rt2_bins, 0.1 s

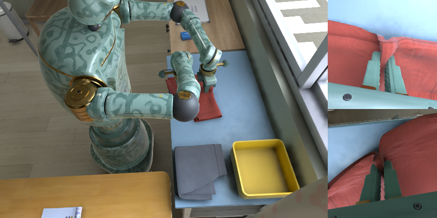R 404 7 838, 0 -1 -100, -19 98 -1, 7. L 520 28 839, 0 -1 -100, 19 -98 1, 9. Base. Camera 386 -646 1695, -6 55 -83, 100 2 -6

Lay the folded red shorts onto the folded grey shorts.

0 128 128 137 128 128 128 244 128 128 137 128 128 128 243 128 128 128
